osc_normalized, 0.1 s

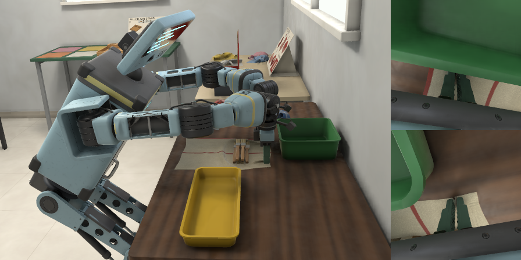R 627 -76 13, 0 1 -100, 0 -100 -1, 6. L 631 87 13, 0 1 -100, 0 -100 -1, 7. Base. Camera 569 -1430 645, -13 93 -35, 99 12 -6

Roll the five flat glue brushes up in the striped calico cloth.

[0.000, 0.000, 0.000, 0.000, 0.000, 0.000, 0.92, 0.000, 0.000, 0.000, 0.000, 0.000, 0.000, 0.91, 0.000, 0.000, 0.000]
